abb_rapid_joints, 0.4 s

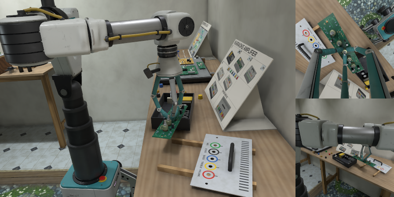R joints 93 65 -93 99 -91 88 107, 504 -316 116, 0 0 -100, -30 95 0, 11, tips 0 -12 198, 10 6 198, -11 7 198. Torso joints 335. Base. Camera 549 -999 471, -16 91 -38, 99 13 -9
MoveAbsJ [93.3,65.0,-92.6,99.3,-90.7,87.9,106.6], vmax, fine, tool0;
g_MoveTo 11.1;
Set_thumb [0.0,-11.6,197.8];
Set_index [9.8,6.0,197.9];
Set_middle [-10.9,6.9,198.3];
Set_torso [335.2];
Set_base [0.0,0.0,0.0];

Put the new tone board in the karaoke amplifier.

MoveAbsJ [92.3,55.4,-91.4,104.6,-90.8,88.3,118.8], vmax, fine, tool0;
g_MoveTo 17.6;
Set_thumb [0.0,8.4,190.0];
Set_index [-16.0,-8.9,185.1];
Set_middle [16.2,-10.0,185.3];
